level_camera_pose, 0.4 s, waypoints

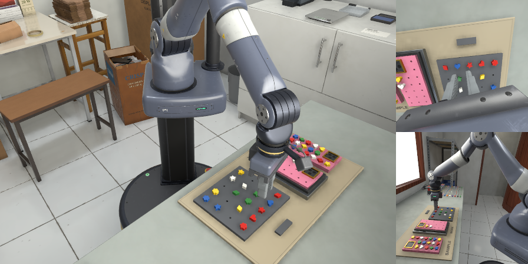R 157 580 564, 1 100 0, -57 1 -82, 22. Base. Camera 1470, 0 59 81, 100 1 0
R539645391501600500443501418022 B500500500

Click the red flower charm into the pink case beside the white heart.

R527648375500600500450500413022
